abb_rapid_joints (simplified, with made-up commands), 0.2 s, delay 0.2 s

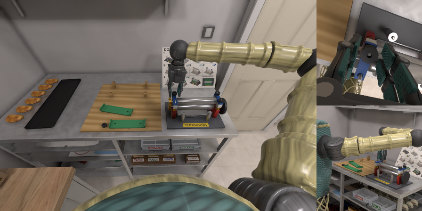R joints 114 62 71 119 -80 -86 71, 630 -297 1031, 0 0 -100, -28 -96 0, 38. Torso joints 641. Base. Head -19 45. Camera 127 -27 1492, 66 -23 -71, -32 -95 0
MoveAbsJ [113.8,62.5,70.5,119.4,-79.9,-86.3,70.7], v10, fine, tool0;
g_MoveTo 38.0;
Set_torso [641.4];
Set_base [0.0,0.0,0.0];
Set_head [-18.9,45.3];

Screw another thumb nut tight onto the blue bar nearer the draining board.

MoveAbsJ [111.7,62.7,72.9,119.2,-80.3,-87.3,24.3], v50, fine, tool0;
